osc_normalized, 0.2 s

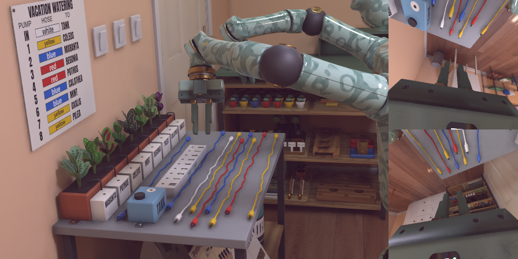R 588 -289 229, -9 -49 -86, 99 -17 -1, 19. L 589 288 231, -9 50 -86, -98 -18 0, 19. Base. Camera 209 1549 632, 29 -91 -29, -96 -28 -6

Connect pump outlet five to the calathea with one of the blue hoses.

[0.000, 0.000, 0.000, 0.000, 0.000, 0.000, 0.65, 0.000, 0.000, 0.000, 0.000, 0.000, 0.000, 0.65, 0.089, -0.005, 0.005]
